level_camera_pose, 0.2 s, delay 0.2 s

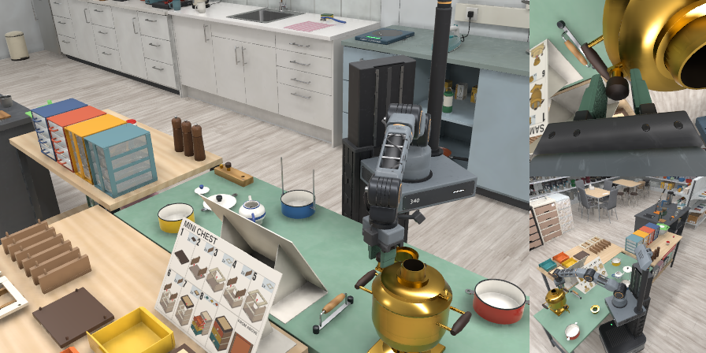R 250 814 1125, 0 100 0, 49 0 -87, 34. Base. Camera 1816, -3 45 89, 100 6 0
R562703531500600500549500413034 B500500500

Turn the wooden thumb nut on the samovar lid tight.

R562704531500600500584500445019
